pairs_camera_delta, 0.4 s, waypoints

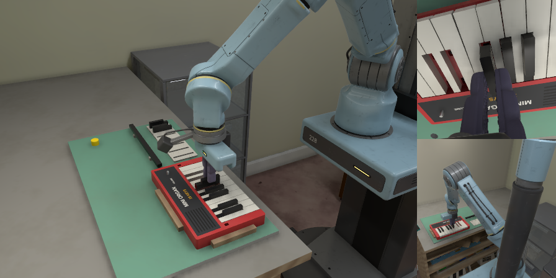R 0 74 779, -1 87 49, 46 44 -78, 8. Base. Camera 514, 0 -87 -49

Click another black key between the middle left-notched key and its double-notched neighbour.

position x=+0 y=+4 z=+2 rotation rx=+0.3 ry=-0.5 rz=-0.3 grip=-8 | base forward=+0 left=+0 turn_left=+0.0
